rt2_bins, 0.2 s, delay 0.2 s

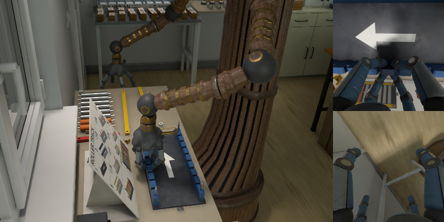R 418 -620 656, 0 0 -100, 0 100 0, 195, tips 0 -110 179, 109 0 179, 0 109 179, -109 0 179. L 626 355 816, -2 -4 -100, -50 86 -2, 23, tips 0 23 177, 21 3 177, -4 -19 177, -20 -4 177. Base. Camera 1090 1406 1753, -39 -76 -51, -90 44 3

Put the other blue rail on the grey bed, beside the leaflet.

0 128 128 128 128 128 128 0 128 128 128 128 128 128 128 128 128 128 128 128 128 128 127 128 128 128 221 128 132 129 132 130 129 126 124 129 124 126 129 128 128 128
